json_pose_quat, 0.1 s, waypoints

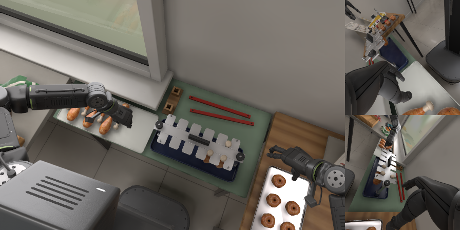R 410 -377 1033, 0 0 -100, 50 86 0, 81, tips 13 -11 103, 20 88 105, 5 90 105, -9 34 55, -18 33 50. L 385 192 868, 0 17 -99, 0 99 17, 18, tips 13 -18 105, 13 -61 106, 5 -37 62, -9 -33 56, -18 -33 50. Base. Camera 159 -131 1839, 32 15 -93, 38 -92 -2
{"right": {"position": [0.410, -0.377, 1.033], "rotation": [0.001, -0.261, -0.965, -0.002], "gripper": 0.081, "thumb": [0.013, -0.011, 0.103], "index": [0.020, 0.088, 0.105], "middle": [0.005, 0.090, 0.105], "ring": [-0.009, 0.034, 0.055], "little": [-0.018, 0.033, 0.050]}, "left": {"position": [0.385, 0.192, 0.868], "rotation": [0.002, 0.001, -0.996, -0.085], "gripper": 0.018, "thumb": [0.013, -0.018, 0.105], "index": [0.013, -0.061, 0.106], "middle": [0.005, -0.037, 0.062], "ring": [-0.009, -0.033, 0.056], "little": [-0.018, -0.033, 0.050]}, "base": [0.000, 0.000, 0.000]}

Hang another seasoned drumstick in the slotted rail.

{"right": {"position": [0.410, -0.378, 1.032], "rotation": [0.003, -0.262, -0.965, -0.001], "gripper": 0.080, "thumb": [0.012, -0.011, 0.103], "index": [0.021, 0.090, 0.104], "middle": [0.005, 0.090, 0.106], "little": [-0.018, 0.033, 0.049]}, "left": {"position": [0.383, 0.237, 0.828], "rotation": [0.001, 0.001, -0.996, -0.093], "middle": [0.006, -0.037, 0.062], "ring": [-0.009, -0.034, 0.055]}, "base": [0.000, -0.001, 0.000]}
